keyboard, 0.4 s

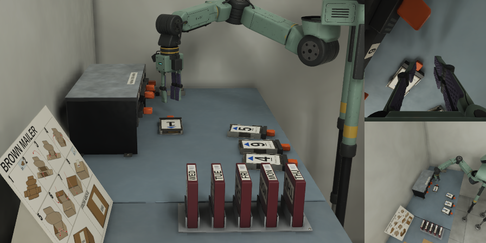R -43 468 1669, 0 100 -1, 74 0 67, 39. Base. Camera 549, 0 32 95, 100 0 0

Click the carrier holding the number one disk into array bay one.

> f10 s8 e28
